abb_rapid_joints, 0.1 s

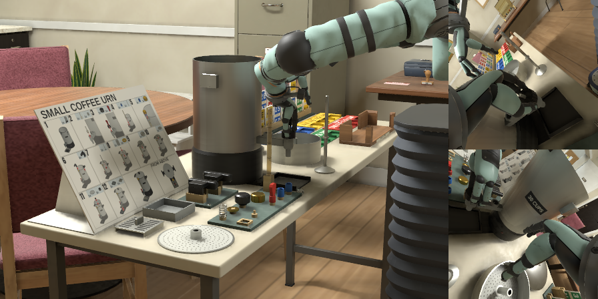R joints 58 49 -59 101 74 -64 40, 517 -107 195, 0 0 -100, 76 65 0, 81, tips 13 -10 103, 18 89 104, 3 90 105. L joints 65 44 -75 91 108 -51 -22, 460 52 142, 0 0 -100, -9 100 0, 27, tips 17 -20 104, 19 -60 105, 3 -59 105. Torso joints 308. Base. Camera -260 1742 548, 46 -85 -24, -88 -48 0
T_ROB_R: MoveAbsJ [57.5,49.1,-58.6,100.6,74.5,-64.4,40.3], vmax, fine, tool0;
T_ROB_R: g_MoveTo 80.6;
T_ROB_R: Set_thumb [12.6,-10.4,103.3];
T_ROB_R: Set_index [17.8,89.0,104.3];
T_ROB_R: Set_middle [3.4,89.6,105.3];
T_ROB_L: MoveAbsJ [64.8,44.1,-74.7,90.9,107.7,-51.2,-22.3], vmax, fine, tool0;
T_ROB_L: g_MoveTo 27.3;
T_ROB_L: Set_thumb [17.4,-19.7,104.3];
T_ROB_L: Set_index [19.4,-60.3,105.3];
T_ROB_L: Set_middle [3.4,-58.7,104.9];
Set_torso [307.8];
Set_base [0.0,0.0,0.0];

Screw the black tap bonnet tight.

T_ROB_R: MoveAbsJ [57.6,49.1,-58.6,100.6,74.5,-64.4,40.3], vmax, fine, tool0;
T_ROB_R: Set_thumb [12.6,-10.3,103.3];
T_ROB_L: MoveAbsJ [64.8,44.1,-74.7,90.8,108.0,-51.5,-22.5], vmax, fine, tool0;
T_ROB_L: g_MoveTo 12.3;
T_ROB_L: Set_thumb [10.4,-47.7,93.3];
T_ROB_L: Set_index [17.9,-44.3,100.9];
T_ROB_L: Set_middle [5.4,-45.7,99.9];
Set_base [0.0,0.1,0.0];
